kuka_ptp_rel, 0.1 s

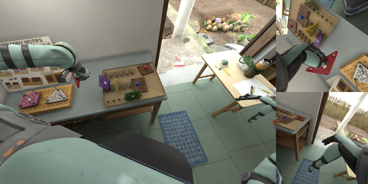R joints 20 22 32 108 110 -138 42, 421 -338 175, -15 40 -91, 94 34 0, 81, tips 13 -10 103, 18 89 104, 3 90 105. L joints 10 103 -23 129 88 -79 11, 328 457 182, -10 70 -70, -57 54 62, 2, tips 13 -32 104, 18 -47 105, 3 -47 105. Torso joints 285. Base. Head 20 54. Camera 102 25 618, 48 20 -85, 34 -94 -3

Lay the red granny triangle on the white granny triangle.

L: PTP_REL {A1 2.12, A2 -1.26, A3 -1.99, A4 -3.78, A5 4.44, A6 -6.21, A7 2.08}
L: GRIP(0.0)
